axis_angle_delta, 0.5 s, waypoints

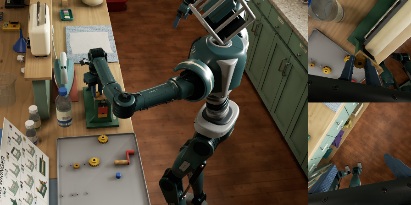R 356 -289 1193, 26 1 -96, 0 -100 -1, 110. L 448 335 1064, -1 0 -100, -36 -93 0, 24. Base. Camera -415 1521 2286, 33 -68 -65, -86 -50 9

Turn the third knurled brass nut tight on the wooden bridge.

right position: 0.1 0.0 0.0
left position: 0.2 0.1 0.0; rotation: 0.01 -0.01 1.00 24.5; gripper: 3.9
base: 0.0 0.0 0.0
